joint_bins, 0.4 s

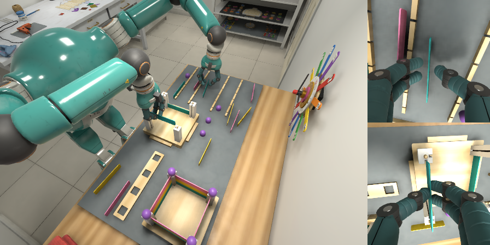R joints 136 49 -80 101 113 -82 -13, 453 16 144, -1 14 -99, -8 99 14, 0, tips 0 -5 145, 12 8 146, -12 8 146. L joints 141 92 -117 102 -69 78 43, 488 368 50, -8 -2 -100, 97 22 -8, 16, tips 0 17 146, 12 -16 147, -12 -17 147. Torso joints 344. Camera 774 -295 651, -34 51 -79, 85 52 -3

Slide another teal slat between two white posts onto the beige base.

124 129 127 132 124 133 129 0 128 128 128 128 128 128 128 128 128 122 127 126 130 125 120 129 0 128 123 128 128 133 128 128 133 128 128
